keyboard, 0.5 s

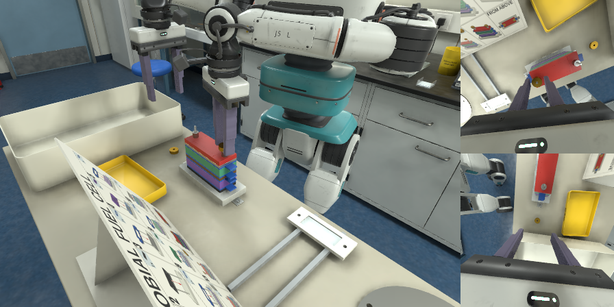R -172 302 742, 0 100 0, -74 0 -67, 75. L -11 355 562, 0 100 0, -43 0 90, 37. Base. Camera 499, 0 56 83, 100 -1 0

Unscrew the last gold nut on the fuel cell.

L> e12 x24
